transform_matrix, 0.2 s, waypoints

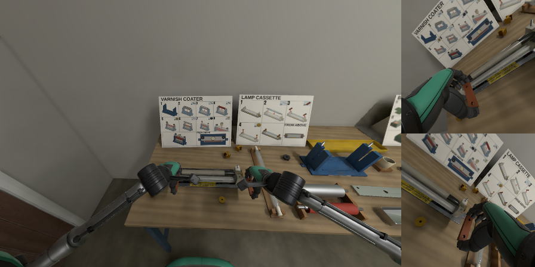R 372 -189 93, 1 1 -100, 100 0 1, 67, tips 15 6 125, 21 88 125, 4 89 125, -12 83 121, -28 85 109. L 378 111 99, 0 -1 -100, -100 0 0, 67, tips 15 -6 124, 21 -88 125, 3 -89 125, -13 -83 121, -28 -85 109. Base. Camera 99 2 600, 76 2 -65, 3 -100 0
right matrix: -0.001 1.000 0.011 0.372 1.000 0.001 0.008 -0.189 0.007 0.011 -1.000 0.093; gripper: 0.067; thumb: 0.015 0.006 0.125; index: 0.021 0.088 0.125; middle: 0.004 0.089 0.125; ring: -0.012 0.083 0.121; little: -0.028 0.085 0.109
left matrix: 0.000 -1.000 -0.003 0.378 -1.000 0.000 -0.006 0.111 0.006 0.003 -1.000 0.099; gripper: 0.067; thumb: 0.015 -0.006 0.124; index: 0.021 -0.088 0.125; middle: 0.003 -0.089 0.125; ring: -0.013 -0.083 0.121; little: -0.028 -0.085 0.109
base: 0.000 0.000 0.000

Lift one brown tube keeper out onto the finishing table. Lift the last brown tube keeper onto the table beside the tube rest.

right matrix: -0.002 1.000 0.005 0.346 1.000 0.001 0.008 -0.197 0.008 0.005 -1.000 0.065; gripper: 0.052; thumb: 0.016 0.020 0.124; index: 0.020 0.079 0.125; middle: 0.005 0.083 0.125; ring: -0.013 0.083 0.121
left matrix: -0.002 -1.000 -0.008 0.350 -1.000 0.002 -0.006 0.093 0.006 0.008 -1.000 0.073; gripper: 0.053; thumb: 0.015 -0.020 0.124; index: 0.020 -0.080 0.126; middle: 0.004 -0.083 0.124
